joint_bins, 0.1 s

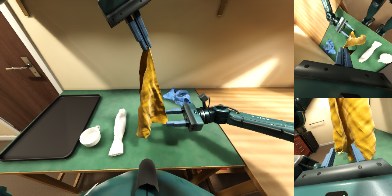R joints 66 65 -90 112 -7 41 -109, 385 -87 975, 0 100 -9, 100 0 -1, 51. L joints 123 25 -84 83 129 -87 89, 425 4 1243, 1 -46 -89, -37 82 -43, 2. Torso joints 372. Base. Head 0 40. Camera 114 0 1310, 77 0 -64, 0 -100 0

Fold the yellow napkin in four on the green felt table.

128 127 128 129 128 126 128 112 128 128 128 128 128 128 128 1 128 128 128 128 128 128
